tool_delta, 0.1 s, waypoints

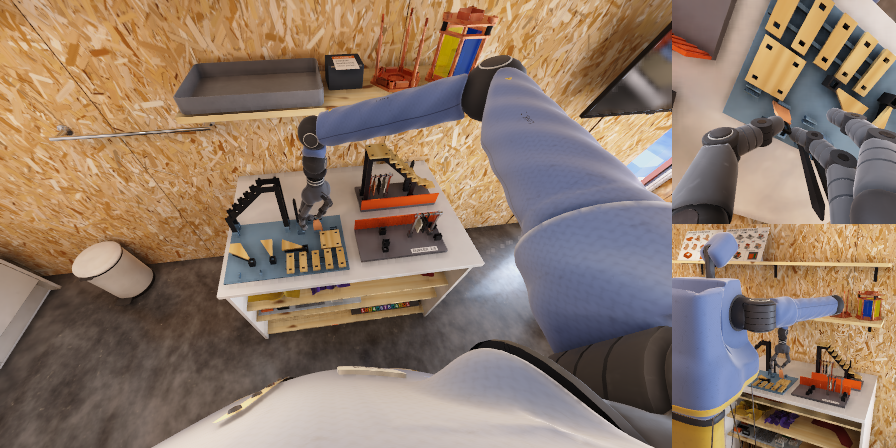R -76 723 607, -3 100 0, -82 -3 -57, 31, tips 0 -11 173, 15 66 178, -15 18 177. Head -9 52. Camera 842, 0 79 62, 100 0 0

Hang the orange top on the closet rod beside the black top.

R499500487500500500486t500507497i500500500m500493498 E505498
